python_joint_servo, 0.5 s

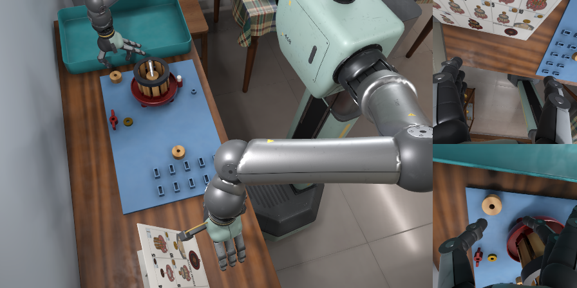R joints 94 44 -126 58 -67 20 -78, 587 -478 112, -7 0 -100, -99 -8 7, 58, tips 0 -39 145, 23 102 130, 0 37 146, -23 102 129. L joints -40 136 36 100 -70 31 -135, 532 357 347, 0 0 -100, 0 -100 0, 126, tips 0 76 145, 23 -74 147, 0 -74 147, -23 -74 147. Torso joints 803. Base. Camera 664 555 1183, -23 -44 -87, -91 40 4
right.servo_j([1.649, 0.770, -2.197, 1.019, -1.168, 0.357, -1.359])
right.gripper.move(0.058)
right.move_thumb(0.000, -0.039, 0.145)
right.move_index(0.023, 0.102, 0.130)
right.move_middle(0.000, 0.037, 0.146)
right.move_ring(-0.023, 0.102, 0.129)
left.servo_j([-0.697, 2.380, 0.635, 1.741, -1.220, 0.536, -2.355])
left.gripper.move(0.126)
left.move_thumb(0.000, 0.076, 0.145)
left.move_index(0.023, -0.074, 0.147)
left.move_middle(0.000, -0.074, 0.147)
left.move_ring(-0.023, -0.074, 0.147)
torso.move(0.803)
base.move(0.000, 0.000, 0.000)

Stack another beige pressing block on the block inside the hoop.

right.servo_j([1.501, 0.632, -2.185, 0.738, -1.121, 0.434, -1.507])
right.gripper.move(0.061)
right.move_thumb(0.000, -0.040, 0.145)
right.move_index(0.023, 0.103, 0.129)
right.move_middle(0.000, 0.038, 0.146)
right.move_ring(-0.023, 0.102, 0.130)
left.servo_j([-0.695, 2.378, 0.635, 1.744, -1.221, 0.536, -2.355])
